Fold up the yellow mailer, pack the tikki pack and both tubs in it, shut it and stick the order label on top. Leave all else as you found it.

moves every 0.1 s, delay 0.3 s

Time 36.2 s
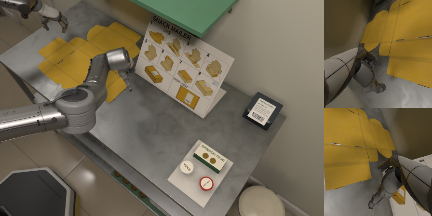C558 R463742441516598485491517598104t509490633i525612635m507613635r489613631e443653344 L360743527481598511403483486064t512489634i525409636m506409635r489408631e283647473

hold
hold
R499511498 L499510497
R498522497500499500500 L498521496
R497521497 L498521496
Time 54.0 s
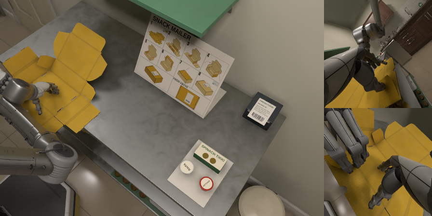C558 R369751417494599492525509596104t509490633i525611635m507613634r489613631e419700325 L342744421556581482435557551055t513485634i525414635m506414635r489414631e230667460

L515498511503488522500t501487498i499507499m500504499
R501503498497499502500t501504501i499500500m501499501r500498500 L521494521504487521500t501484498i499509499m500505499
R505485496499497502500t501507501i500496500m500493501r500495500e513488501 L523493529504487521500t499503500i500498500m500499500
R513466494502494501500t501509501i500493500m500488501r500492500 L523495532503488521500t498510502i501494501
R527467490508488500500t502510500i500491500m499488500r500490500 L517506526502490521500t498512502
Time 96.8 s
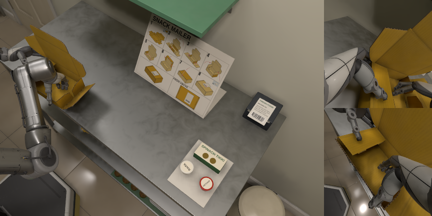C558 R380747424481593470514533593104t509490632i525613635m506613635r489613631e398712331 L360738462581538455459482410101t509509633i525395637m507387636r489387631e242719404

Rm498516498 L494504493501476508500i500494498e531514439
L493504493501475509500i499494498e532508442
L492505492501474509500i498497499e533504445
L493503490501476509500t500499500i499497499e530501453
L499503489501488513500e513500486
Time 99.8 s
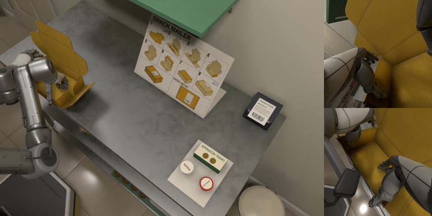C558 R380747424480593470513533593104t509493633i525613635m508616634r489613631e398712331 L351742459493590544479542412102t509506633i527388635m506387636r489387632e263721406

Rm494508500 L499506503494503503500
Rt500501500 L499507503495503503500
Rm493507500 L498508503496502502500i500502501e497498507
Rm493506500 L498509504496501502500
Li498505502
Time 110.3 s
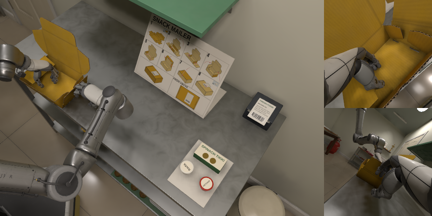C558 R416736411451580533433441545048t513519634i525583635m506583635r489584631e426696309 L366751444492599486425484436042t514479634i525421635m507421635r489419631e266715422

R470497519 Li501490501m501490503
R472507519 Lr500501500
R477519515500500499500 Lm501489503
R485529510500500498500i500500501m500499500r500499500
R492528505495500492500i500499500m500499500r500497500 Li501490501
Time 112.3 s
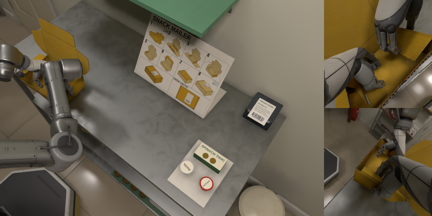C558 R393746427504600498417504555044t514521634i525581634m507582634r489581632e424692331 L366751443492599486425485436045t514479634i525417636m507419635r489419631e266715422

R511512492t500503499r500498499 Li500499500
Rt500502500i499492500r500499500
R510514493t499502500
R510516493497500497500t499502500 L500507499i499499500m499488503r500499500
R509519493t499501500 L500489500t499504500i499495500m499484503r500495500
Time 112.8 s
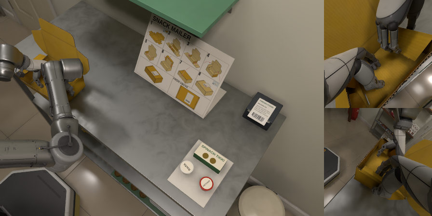C558 R394746427505600498417505555044t515525633i526585635m507587635r489584631e425692331 L366751444493599485425485436044t514479634i525418636m507420635r489419631e266715422

R509520493t499501500 L501464501t499507500i499491500m499479502r500492500
R508519493t500503499 L504444504t498510500i500491500m500489499r500490500e514488521
Rt500505499r500499500 L505438507500501500500t498511500i500492500m500498498r500490500
Rt500505499 L501448510502508496500t499509500i501494500m501502498r500492500
Rt500505499 L495463510505518491500r500495500
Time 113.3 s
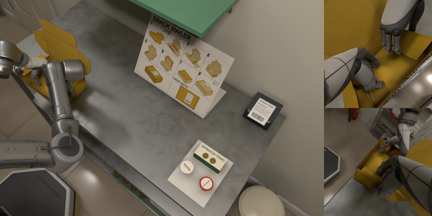C558 R395747426504600498417505555044t514522634i525583634m507583634r489583632e425692330 L366745444492598484425483436058t513483634i524413636m506404638r489415631e268714423

R512516491497502496500 L490476510507524488500m500501499
R520516487497503496500 L487484509508525487500
R525515484497504497500 L486488508508525486500
R527515483496504497500 L487489508508525485500
R526515482496505497500 L486494511506526485500
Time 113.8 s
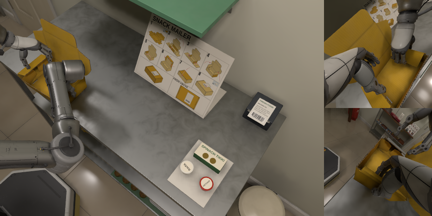C558 R396747426505600498417505556045t514522634i525583634m507583634r489583632e426692329 L365721449501600492411497454075t511494634i525404636m507403635r489403631e263707434

R526515482497505497500 L483499514503526485500
R520515486 L480505519499526485500
L478511524496526485500e470470516
R507515493 L478513528494525485500e488484509
L479513527494525485500e505495507
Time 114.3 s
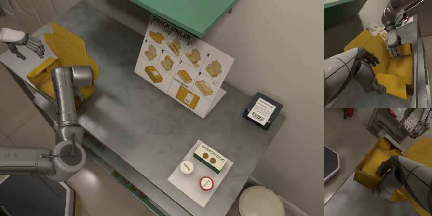C558 R405747421505600497421505561045t514522633i525582634m507583634r489583632e429691322 L359717454523597500403523496075t511495634i525403636m506403635r489403631e239697441

L480512526494526485500e520502508
L481512525494526485500
L487507517496519489500
L496502506
L500500500499502500500
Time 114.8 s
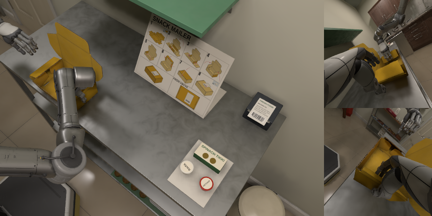C558 R408747419505600497422505562044t514522633i525582634m507582634r489582632e430690321 L347723466543587477421549537075t511495634i525403636m506403635r489403631e234689447

hold
Lt500502500
L510504494t500498500i500503500m500504501r500504500
L520509486i500504500
L526511481m500504500
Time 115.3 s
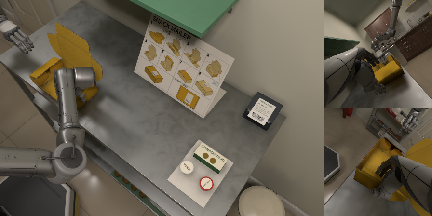C558 R408747419505600497422505562044t514522633i525582634m507582634r489582632e430690321 L342725471548580463438561550075t511495634i525403636m506403635r489403631e241690449

L527512480500500500500t500498500
L527512480499500499500t500498500
L526513480t500502500
L525511481502500502500t500496500i499503500m500502500e513505497
L523509482506499506500t500500499i500501500m501500500e509499502
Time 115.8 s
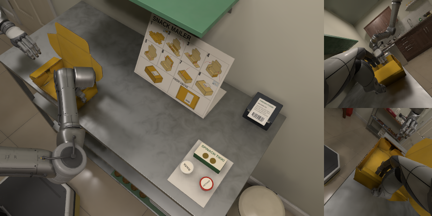C558 R408747419505600497422505562044t514522633i525582634m507582634r489582632e430690321 L350729466548580463438561550069t511493634i525407636m506408636r489407631e247694447

L521503483509499511500
L521498484511500514500t500499500m500499500
L521496484513500516500
L523497483513500516500
R505507495500501502500t500505499r500499500 L520497485510500512500
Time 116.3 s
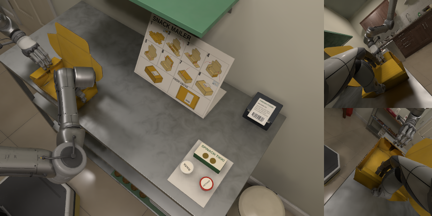C558 R408747419505600497422505562044t514522633i525582634m507582634r489582632e430690321 L364735455541585468433552553067t512492634i525409636m507409635r489407631e253696447

R504497496505500508500 L514495489506500507500t500498500
R502492497509500512500t500506500 L508497493504500504500
R501490497511500514500t500507500r500499500 L504501494t500497500
R500490496512500515500t501509499m500498500r500498500 L501503495501500500500
R501492497512500515500t501511499i500496500m500497500 L499503497
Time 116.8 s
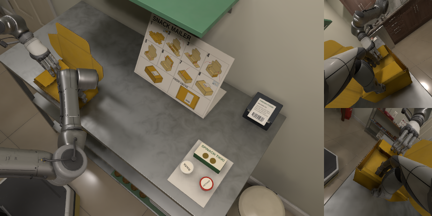C558 R408747419501600499422501562045t514521633i525581635m507581634r489582632e430691318 L372734449519597485424525560067t512491634i525408636m506408635r489407631e262690453

R502495497511500515500t501512498r500498500 L499503499500500500500t501495500
R503496498511500515500t501509499i500498500 L500503499t501494500
R501497499508500511500t500506499i500500499m500501500 Lt501493500
R499499500504500505500t500504499i500501500r500499500
Rt500504499 Lt501492500
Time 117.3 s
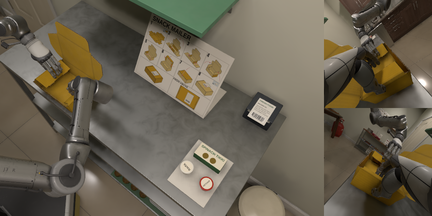C558 R409743418472593522427464558041t514521634i525577635m507578635r489580632e427694310 L374735447516598488423520561069t511493634i525408636m506408635r489407631e263690453

Rt500504500
Lt501492500
Rt501505500
hold
Rt501505499m500501500
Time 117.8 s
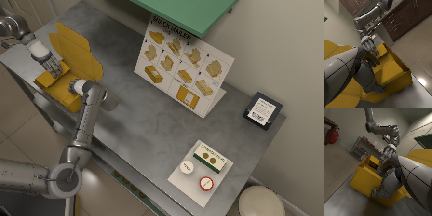C558 R409742418463588529431453555045t513518634i525579635m507579635r489578631e425697309 L374735448516598489423520561067t512492634i525408636m506408635r489407631e263690453

Lm500501500
L499503499503500504500t500497501i500504500m500504500r500504500
Rt501508499m500499500r500499500 L499505501508499511500t500499501i500505500m500506500r500506500
Rt502512499i500498500m500498500 L499506501511499515500i500508500r500508500
Rt502512499 L499505501512500516500i500505500m500505500
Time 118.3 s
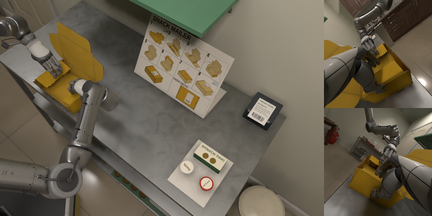C558 R409742418463588529431453555046t513517634i525579635m507579635r489578631e425697309 L374735448516598489423520561066t512491633i525408636m506408635r489407631e263690453

Rt501508500i500498500r500499500 L499503501513500517500t500501500i500505500m500505500r500505500
Rt501505500m500499500 L500501500513500517500i500506500m500505500r500505500
Rt501503500i500499500 L502500498513500516500i500506500m500505500r500505500
Rt501503500i500497500m500498500 L503500496512501515500t500501500i500505500m500505500r500505500
Rt500502500 L502502497508501510500t500498500i500502500m500501500r500504500
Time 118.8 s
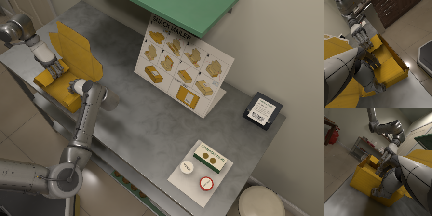C558 R409742418463588529431453555042t514521634i525579636m507579635r489577632e425697309 L373737449493600506421491561059t512491634i525416636m506416635r489416632e273685457

L501504499504500504500t501485499i499508498m500503499
Rt500501500m500499500 L498506500t502472496i498514496m500506498
L497507501499500499500t503467493i498519495m500510497r500503500
L497507500t502470493i499515496m500509498r500508500
Rt500501499i500499499 Lt501476495i500506499
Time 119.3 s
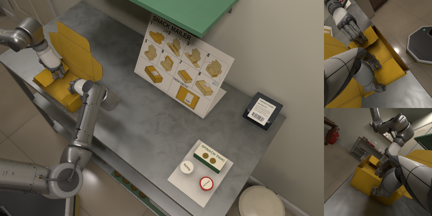C558 R409742418463588529431453555039t514524634i525579636m507579636r489577631e425697309 L374738449470592525427461557048t512488634i525424635m506422635r489423632e285681457

Lt500484497i500498501m500500501
Lt500490499i501493503m500497502
R500499500 Lt499496500i501492503m500495502
R507485494498500497500t500500501 Lt499500500i501491503m500494502
R516467487495501493500t500499500i500500501 Lt499501500i501492502
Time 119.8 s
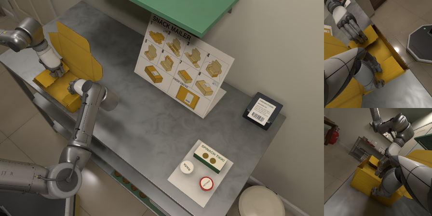C558 R409742418463588529431453555039t514523634i525578635m507578636r489577631e425697310 L374738450469592526427460556024t514478633i523442631m506433632r489431632e286680457

R522461483491506493500i500501500m500501500r500501500 Lt500499500i500493502m500497501
R522467483489514496500t500498500i500502500 Lt500498500
R519480486488522501500t499497500i500504500m500504500r500505500 L497506501t500495500i500498500
R514493489488529504500t499494500i500507500m500507500r500509500 Lt500490500i500501500m500502500
R511500491488532505500t499491500i500509500m500509500r500511500 L496504501t501486499i500503499
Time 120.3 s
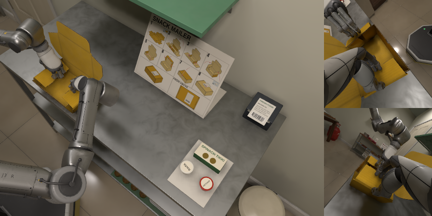C558 R415731413471593524430462561040t514523634i525578636m507578636r489577632e432690304 L374739449469592525427460556039t513485634i524433634m506427634r489431631e286681457

R511501492488533506500t498489500i500510500m500510500r500511500 L496501501t501483498i500504499m500503499
R511503493489532508500t498489500i500510500m500510500r500511500 L497501501t501485498i500503499
R510506493491532510500t498489500i500511500m500510500r500511500 Lt500490499i500499500m500501500
R508510494494529515500t498489500i500511500m500511500r500511500 Lt500494500m500499501
R506515497499527521500t498489500i500511500m500511500r500510500 Lt500497500i500497501m500498501
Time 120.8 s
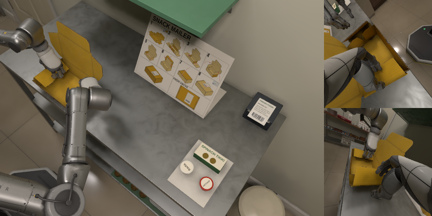C558 R424727407474595515474478594060t512513634i525589636m507589636r489589632e433686290 L374739449469592525427460556035t513483634i524435634m506428634r489431631e286681457

R504518499502525524500t498490500i500510500m500511500r500510500 L498503499t499498500i500497501
R503519500503525525500t499492499i499508500m500510500r500509500 Lt499499500i500497501m500497501
R502519500503525525500t499495499i499505499m500506499 Lt499500500i501497501
R501519499503524524500 Lt500499500
R500514499503517517500 Lt500498500
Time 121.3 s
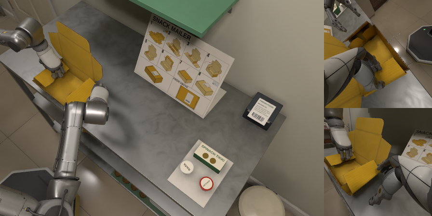C558 R428732405454585526530488595097t509495634i525608636m507607636r489607632e422697283 L374738449470592525427461556035t513482634i524433634m506428634r489431631e285681457

R499507500501508507500 Lt500497500i500499500
R498501501500502501500 L498502500499500499500t500496500
Lt500496500i499500500
Lt500495500i500501500m500500499
Lt500494500
